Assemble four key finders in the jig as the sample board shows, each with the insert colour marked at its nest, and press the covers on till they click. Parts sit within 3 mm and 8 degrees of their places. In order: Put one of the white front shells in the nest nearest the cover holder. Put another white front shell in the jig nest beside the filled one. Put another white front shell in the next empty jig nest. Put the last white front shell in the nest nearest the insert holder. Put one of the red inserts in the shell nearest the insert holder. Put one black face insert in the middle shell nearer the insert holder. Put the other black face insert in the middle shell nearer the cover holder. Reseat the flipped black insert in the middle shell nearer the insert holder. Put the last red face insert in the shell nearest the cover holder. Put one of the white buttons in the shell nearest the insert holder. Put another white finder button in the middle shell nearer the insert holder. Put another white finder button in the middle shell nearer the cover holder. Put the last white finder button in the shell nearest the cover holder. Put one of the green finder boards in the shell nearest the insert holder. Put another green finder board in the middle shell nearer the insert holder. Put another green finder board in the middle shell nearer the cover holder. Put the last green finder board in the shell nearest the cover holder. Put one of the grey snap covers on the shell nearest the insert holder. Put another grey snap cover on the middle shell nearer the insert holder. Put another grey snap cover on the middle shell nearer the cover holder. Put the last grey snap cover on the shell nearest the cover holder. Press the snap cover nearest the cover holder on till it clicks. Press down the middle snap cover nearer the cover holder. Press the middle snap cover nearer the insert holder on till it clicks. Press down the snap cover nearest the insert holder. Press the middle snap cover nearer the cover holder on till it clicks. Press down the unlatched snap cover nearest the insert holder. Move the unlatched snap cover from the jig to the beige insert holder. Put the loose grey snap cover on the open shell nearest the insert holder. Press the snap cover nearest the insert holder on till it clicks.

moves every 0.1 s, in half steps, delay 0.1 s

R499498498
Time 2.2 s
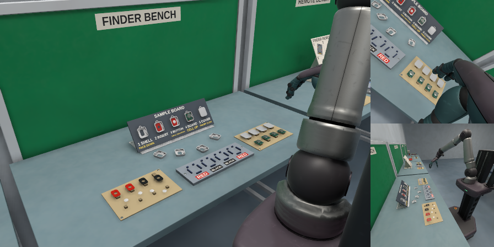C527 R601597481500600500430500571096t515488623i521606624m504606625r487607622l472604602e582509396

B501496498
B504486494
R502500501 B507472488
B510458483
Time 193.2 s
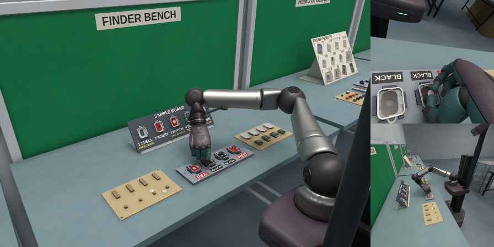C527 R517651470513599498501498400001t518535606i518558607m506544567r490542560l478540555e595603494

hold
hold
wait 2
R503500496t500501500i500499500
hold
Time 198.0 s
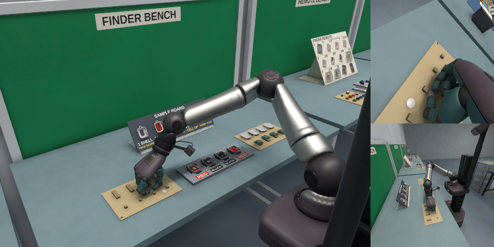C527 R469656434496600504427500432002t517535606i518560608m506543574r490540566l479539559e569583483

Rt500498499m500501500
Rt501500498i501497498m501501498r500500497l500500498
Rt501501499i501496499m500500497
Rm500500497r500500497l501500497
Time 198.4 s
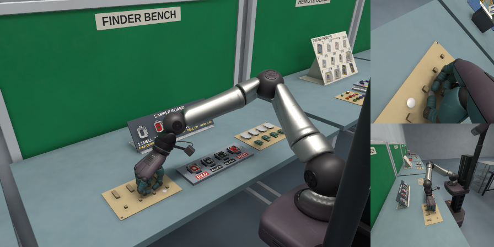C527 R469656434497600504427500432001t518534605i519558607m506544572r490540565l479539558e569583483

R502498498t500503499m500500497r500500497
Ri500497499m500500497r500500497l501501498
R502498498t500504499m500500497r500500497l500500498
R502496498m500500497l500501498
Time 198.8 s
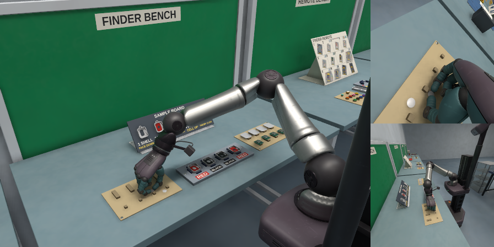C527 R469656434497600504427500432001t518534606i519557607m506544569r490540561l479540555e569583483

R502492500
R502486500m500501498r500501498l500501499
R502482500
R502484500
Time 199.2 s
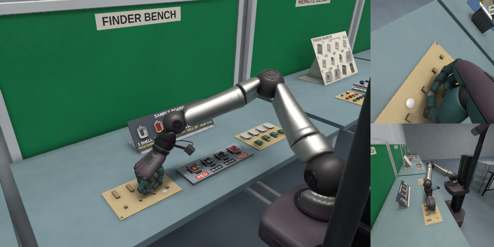C527 R469655434497600504427500432001t517535606i518557608m506544566r490541559l479540554e570583483

hold
R502494500
hold
hold
hold
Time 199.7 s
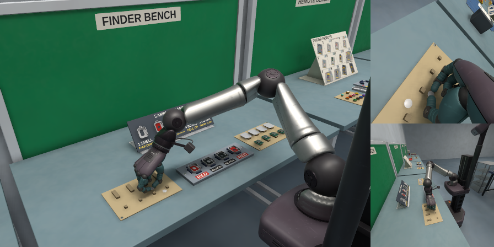C527 R469654434497600504427500432001t518535606i518557608m506545565r490541559l479541553e570582483

R508486503500494500500
R515474508498486498500t500503498r499501500
R535462524497478495500m500499501e529530523
R558456542495472493500t500502498i500498499e546536529
R581456561495470493500r500500501e568538533
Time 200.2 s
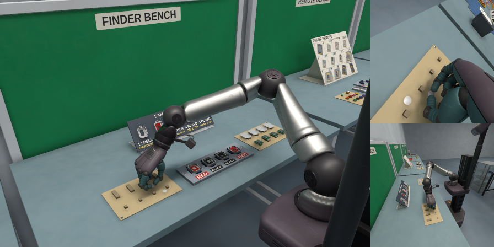C527 R471651435497600503430500428001t517535606i518557608m506545566r490542559l478541553e571583484

R600462574495468493500t500502499m500500501l500500501e582536531
R611470582495466493500e589532526
R614478585495466493500m500500501e588534522
R616484585495466493500e584532517
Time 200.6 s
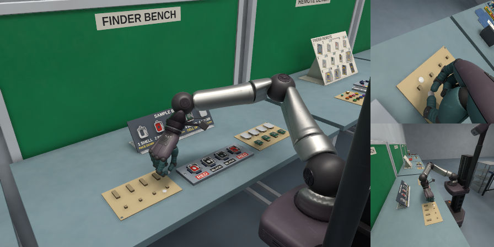C527 R484645446500600500443501418001t517535606i518557608m506544567r490541560l478541554e583589489

R616490585495466493500m500500501r500500501e577534514
R618494585495466491500e575530510
R618498585495466491500e568530507
R618504585495466491500
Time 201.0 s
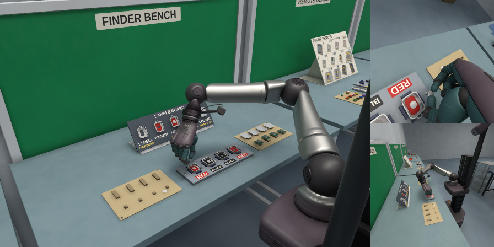C527 R502643459503600498459500409001t517535606i518557608m506544568r490541560l478541554e597594491

R616508585495466491500
R609514580495468491500
R598520572497468491500e538522500
R574524554497470491500e520524503
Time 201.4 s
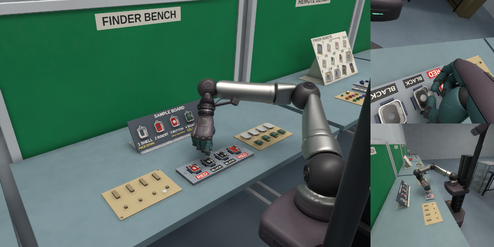C527 R521644472508600496476498403001t517535606i518557608m506544568r490541560l478541554e607598492

R551526536497474493500
R527520520499482494500
R513512508
R506504503500496498500
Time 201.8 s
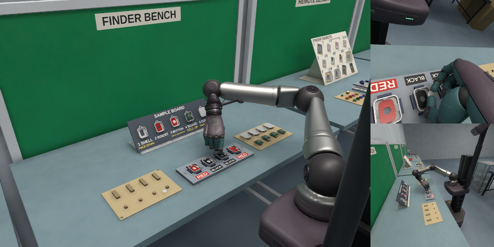C527 R531647479511599496490497401001t517535606i518557608m506544568r490541560l478541554e610602492

hold
hold
R500500498
hold
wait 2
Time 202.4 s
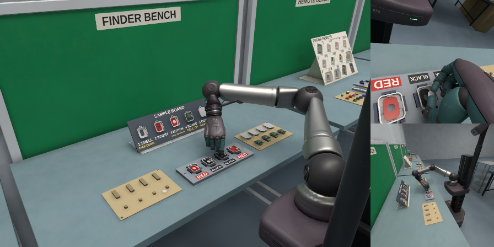C527 R531648480512599496492497400001t517535606i518557608m506544568r490541560l478541554e609602492

R501500496
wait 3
R500508498
R500516498
R500520498500498500500
R500518498
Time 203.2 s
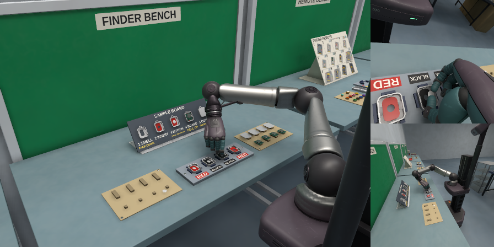C527 R531649480512599496492497400001t517535606i518557608m506544568r490541560l478541554e609602492

R500512498
R500508498
hold
hold
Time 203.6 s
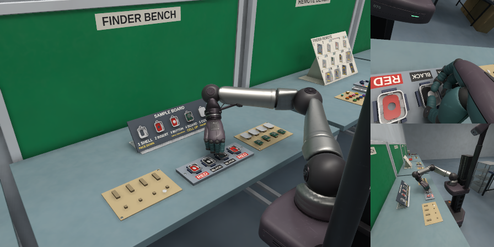C527 R531652479513599496493497400001t517535606i518557608m506544568r490541560l478541554e609603492

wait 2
R502500500
R504500501
Rt500501500i500499500
Rt500499500i500501500
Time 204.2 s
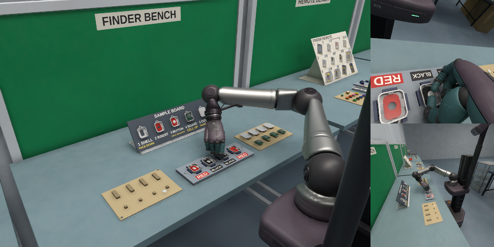C527 R531652480513599496493497400001t517535606i518557608m506544568r490541560l478541554e609604492

Rt500497500i500502500
R500500498
Rt500499500i500503500m500500502r500500502l500500502
Rl501498503
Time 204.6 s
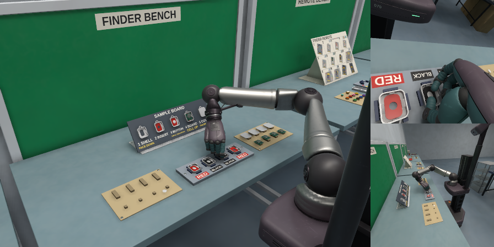C527 R531652480513599496493497400004t517532606i518559608m506544568r490541560l478541555e609604492

Rm500500504
Rr500500502l501499502
hold
Rm500500501
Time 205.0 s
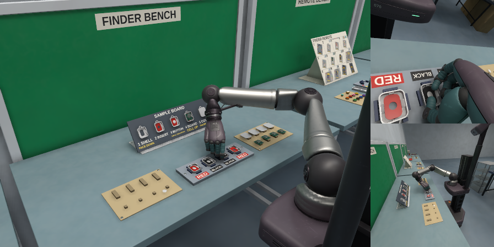C527 R531652480513599496493497400005t517533606i518561608m506544572r490541563l479539558e609604492

Rr500499501
hold
hold
hold
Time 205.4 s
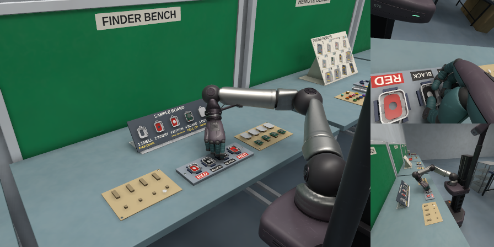C527 R531652480513599496493497400005t517533606i518561608m506544572r490540564l479539558e609604492

hold
R499484496
R493470491500496500500t500495501i499505500
R470456471501488504500m500500501r500500501l500500501
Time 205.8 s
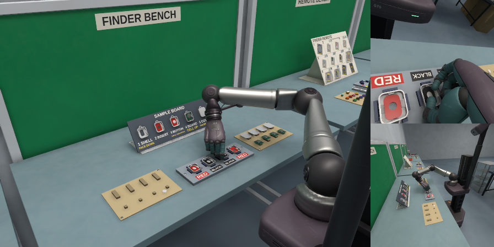C527 R531652480513599496493497400005t517533606i518561608m506544572r490540564l479539558e609603492

R446454447501478506500m500500502e439486505
R419460422501470508500t500498500r500500501
R401470406498466510500i500501500r500500501
R393480398498466510500
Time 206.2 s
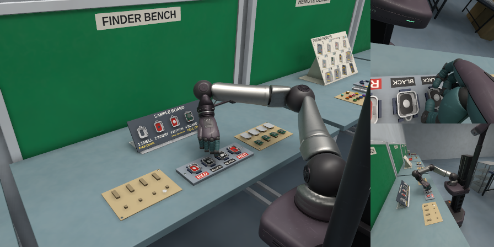C527 R522645472510599498504497400012t517528607i517566608m506544574r490540565l479539559e602601493

R389488395498466510500e367502493
R389496395498466510500e364510487
R389502394498466512500
R389510394498466512500
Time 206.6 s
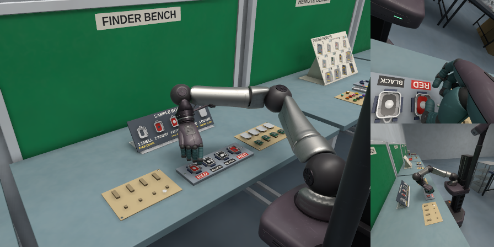C527 R505643456505600498523497403013t517527607i518567608m506544574r490540566l479539559e582600492

R391516396498466512500
R398528403498466510500e370524453
R408536413498466510500
R433540435498470510500
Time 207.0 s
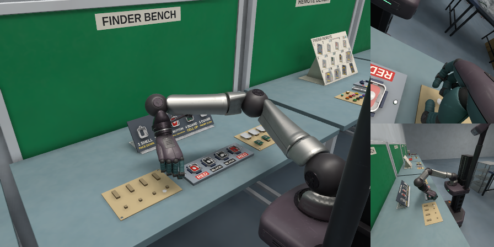C527 R487646440500600498541498409013t517527607i518567608m506544574r490540566l479539559e560602487

R458538457500474510500
R481528479501482508500
hold
R499506496500496502500
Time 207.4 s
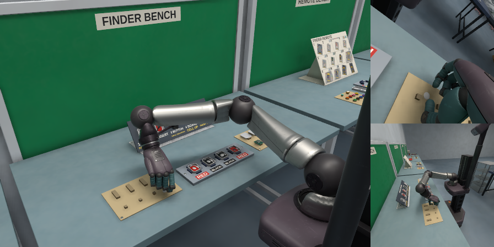C527 R480652433496600498553500415013t517527607i518567608m506544574r490540566l479539559e548606481

hold
hold
R502498500
R504500501t500502500i500499500
R504508499t500503499i500497499m500500499r500500499
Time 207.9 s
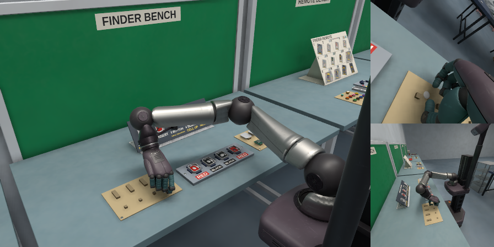C527 R479653433496600497554500416013t517527607i518567608m506544574r490540566l479539559e547606481

R507518497t500503500i500497500m499500500r500500501
R505520497t500502499i500498499m500500499r500500499
R504518499t500501500i500499500m500500501r500500501
R502510500i500498499m501500500r500500499
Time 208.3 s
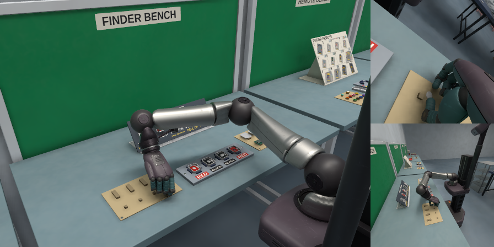C527 R480655433496600497554500416008t517531606i518564607m506543573r490540566l479539559e548607481

Rt500499500i500500501m500500501r500500501
Rt500501499i500498499m500500499r500500499
Rt500504500i500496500m500500501r500500501
hold
